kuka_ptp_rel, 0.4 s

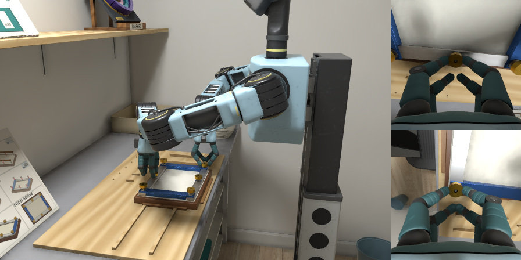R joints 72 52 -98 137 -114 83 -100, 293 -138 890, 0 0 -100, 99 13 0, 18, tips 18 -17 131, 19 17 131, -19 5 127, -19 -5 127. L joints 70 12 -85 81 -110 87 163, 469 -3 885, 0 0 -100, -8 100 0, 20, tips 19 17 131, 19 -19 131, -19 -10 129, -19 9 129. Torso joints 734. Base. Camera 56 1143 1403, 20 -94 -29, -98 -21 0

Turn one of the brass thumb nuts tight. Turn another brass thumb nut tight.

R: PTP_REL {A1 -6.94, A2 -1.15, A3 5.22, A4 1.82, A5 -3.06, A6 4.08, A7 52.36}
R: GRIP(3.4)
L: PTP_REL {A1 0.91, A2 -0.90, A3 -1.29, A4 -0.74, A5 0.95, A6 -0.53, A7 -13.34}
L: GRIP(3.8)
L: SET_thumb({thumb_x 0.0, thumb_y -9.6, thumb_z -5.5})
L: SET_index({index_x 0.0, index_y 13.8, index_z -10.6})
L: SET_middle({middle_x 0.0, middle_y 12.2, middle_z -8.3})
L: SET_ring({ring_x 0.0, ring_y -12.3, ring_z -8.1})
